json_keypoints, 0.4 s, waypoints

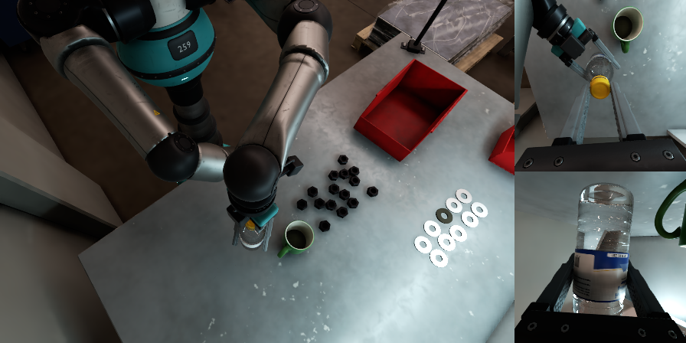R 463 -126 129, 60 -73 -33, 77 64 -1, 63. L 450 -108 271, 0 0 -100, 100 6 0, 30. Camera 553 -192 786, -32 28 -90, 64 77 2
{"right": {"points": [390.6, -39.2, 169.1, 430.6, -153.0, 129.3, 494.7, -99.8, 128.8]}, "left": {"points": [449.6, -108.5, 391.4, 474.7, -106.7, 271.4, 424.4, -109.6, 271.4]}}

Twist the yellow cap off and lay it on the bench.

{"right": {"points": [390.4, -39.5, 170.2, 434.4, -149.8, 129.8, 490.8, -103.0, 129.8]}, "left": {"points": [449.0, -108.2, 396.6, 459.0, -106.8, 276.6, 439.1, -108.9, 276.6]}}
